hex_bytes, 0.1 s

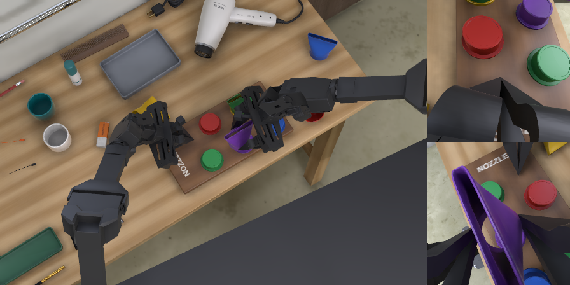R 21 1511 540, -49 86 -17, -32 0 95, 48. L -100 1569 556, 57 81 13, 20 1 -98, 0. Camera 1596, -2 94 33, 100 3 0

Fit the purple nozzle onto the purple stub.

7978148027D47F38496C0800800800800800800FFF
